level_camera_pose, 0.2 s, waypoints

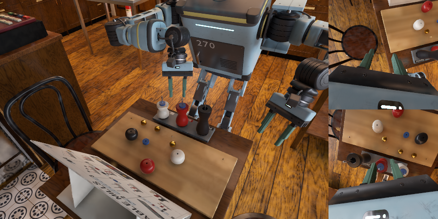R 28 475 622, -2 94 -34, -100 0 7, 38. L 301 484 406, -41 88 -25, -53 0 85, 50. Base. Camera 1430, -3 66 75, 100 5 0
R507619406498594466400500507038 L575621352459588475447500585050 B500500500

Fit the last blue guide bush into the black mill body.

R498624400496594467401500513041
